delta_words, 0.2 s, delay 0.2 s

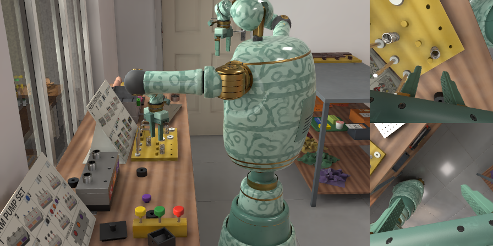R 191 442 2071, 0 100 0, 51 0 86, 110. L -124 716 1625, 0 100 -1, 71 -1 -70, 39. Base. Camera 807, 0 37 93, 100 0 0

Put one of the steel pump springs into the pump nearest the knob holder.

R right 0 L right 20 down 16 away 15 tipaway 0 B500500500
